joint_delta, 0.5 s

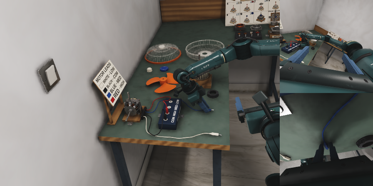R joints 75 42 -87 63 -83 105 28, 462 -323 15, -50 6 -86, -12 -99 0, 19. L joints 37 32 -7 122 -64 74 -15, 358 81 347, -6 -99 -8, -97 4 23, 110. Torso joints 325. Base. Camera 567 687 781, 16 -83 -53, -98 -9 -16

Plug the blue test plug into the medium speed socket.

R508508494516504493504481 L502500499499500500501500 T499 B500500500
